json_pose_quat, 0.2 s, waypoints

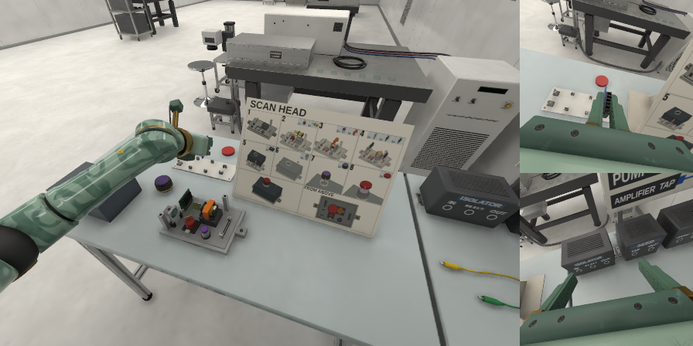R 431 -566 187, 72 -26 -65, -34 -94 0, 110. L 659 200 152, 80 -19 -57, -24 -97 -1, 11. Base. Camera 144 5 531, 72 5 -69, 7 -100 0
{"right": {"position": [0.431, -0.566, 0.187], "rotation": [0.074, 0.894, -0.155, 0.413], "gripper": 0.110}, "left": {"position": [0.659, 0.200, 0.152], "rotation": [0.053, 0.879, -0.110, 0.461], "gripper": 0.011}, "base": [0.000, 0.000, 0.000]}

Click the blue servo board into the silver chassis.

{"right": {"position": [0.431, -0.567, 0.187], "rotation": [0.072, 0.896, -0.152, 0.411]}, "left": {"position": [0.611, 0.179, 0.169], "rotation": [0.053, 0.880, -0.111, 0.459], "gripper": 0.000}, "base": [0.000, -0.001, 0.001]}
